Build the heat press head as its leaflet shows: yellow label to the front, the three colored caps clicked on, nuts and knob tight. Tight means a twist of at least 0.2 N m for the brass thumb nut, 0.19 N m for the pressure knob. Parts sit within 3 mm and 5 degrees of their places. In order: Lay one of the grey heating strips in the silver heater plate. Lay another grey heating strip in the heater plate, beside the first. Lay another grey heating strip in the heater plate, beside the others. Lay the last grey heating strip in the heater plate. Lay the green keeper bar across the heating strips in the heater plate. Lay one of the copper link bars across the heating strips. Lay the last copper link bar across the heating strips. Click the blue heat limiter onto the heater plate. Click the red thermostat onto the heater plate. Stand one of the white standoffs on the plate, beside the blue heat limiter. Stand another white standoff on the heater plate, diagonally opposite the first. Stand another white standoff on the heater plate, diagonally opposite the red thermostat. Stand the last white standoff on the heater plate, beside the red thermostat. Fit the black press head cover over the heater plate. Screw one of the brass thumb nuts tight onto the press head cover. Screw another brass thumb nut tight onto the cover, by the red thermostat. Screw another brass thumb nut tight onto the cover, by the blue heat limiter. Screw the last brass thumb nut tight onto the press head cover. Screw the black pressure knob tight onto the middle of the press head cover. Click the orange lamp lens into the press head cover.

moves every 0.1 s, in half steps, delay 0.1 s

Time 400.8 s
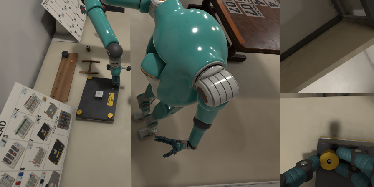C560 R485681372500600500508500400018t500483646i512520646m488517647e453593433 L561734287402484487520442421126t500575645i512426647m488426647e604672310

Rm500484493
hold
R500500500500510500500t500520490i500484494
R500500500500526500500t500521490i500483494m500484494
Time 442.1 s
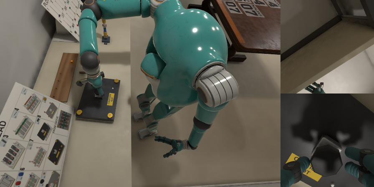C560 R464670345500600500428500569047t500468645i512532647m488532647e454606419 L561734287402484487520442421126t500575645i512426647m488426647e604672310

R500500500500384500500
R500500500500384500500
R500500500501384498500
R499500502501384498500
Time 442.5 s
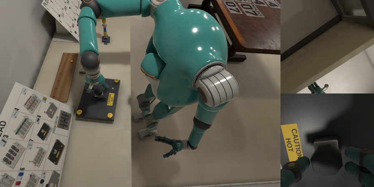C560 R464671345499600500400499501047t500468645i512532647m488532647e454604419 L561734287402484487520442421126t500575645i512426647m488426647e604672310

R499500502498384499500
R499500502498384499500
R499500502500386500500
R500500500500398500500
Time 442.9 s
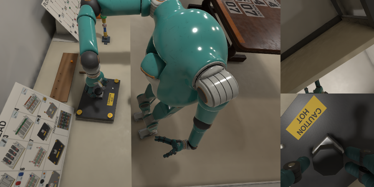C560 R464671345500600500443500418047t500468645i512532647m488532647e454601419 L561734287402484487520442421126t500575645i512426647m488426647e604672310

R500500500500418500500
R500500500500452500500
hold
hold
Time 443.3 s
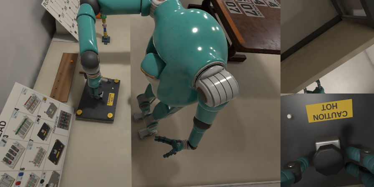C560 R464671345500600500489500401047t500468645i512532647m488532647e453600419 L561734287402484487520442421126t500575645i512426647m488426647e604672310

R500500500500500500500
hold
Rt500504501i500495500m500495500
hold
Rt500505500i500494500m500495500
Ri500498499
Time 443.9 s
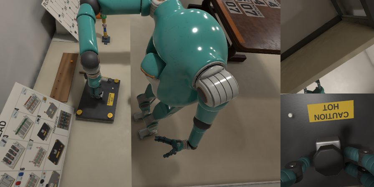C560 R464671345500600500490500401042t500470646i512529647m488529647e453600419 L561734287402484487520442421126t500575645i512426647m488426647e604672310

Rt500509497i500492498m500493498
Rt500515495i500487496m500488496
R500500500500502500500t500515495m500488496
R500498500500518500500t500515496i500486497m500487497
R500498500500538500500
